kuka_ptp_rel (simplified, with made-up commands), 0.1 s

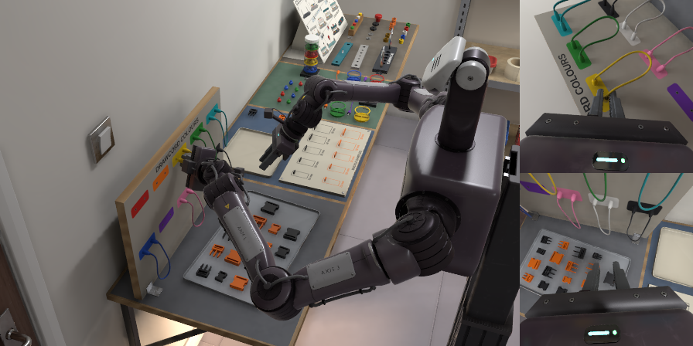R joints 45 61 -42 110 -67 -26 100, 560 -239 182, 54 20 -82, 33 -94 -1, 24. L joints 60 23 -59 82 -25 -26 -50, 715 -50 281, 75 -55 -37, 0 56 -83, 11. Torso joints 767. Base. Camera 77 1091 1276, 27 -73 -63, -94 -35 0

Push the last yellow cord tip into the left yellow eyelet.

R: PTP_REL {A1 0.02, A2 -0.05, A3 -0.02, A4 -0.06, A5 -0.01, A6 -0.01, A7 -0.03}
L: PTP_REL {A1 0.01, A2 -0.02, A3 0.00, A4 -0.07, A5 0.00, A6 0.04, A7 -0.02}
L: GRIP(0.4)
